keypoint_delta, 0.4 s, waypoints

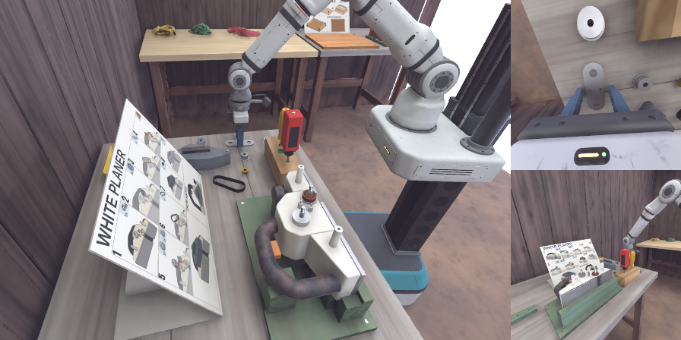R -33 530 826, 0 100 0, 14 0 -99, 49. Base. Camera 537, 3 63 78, 100 -4 0

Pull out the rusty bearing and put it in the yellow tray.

R542390399492500488508499509 B500500500
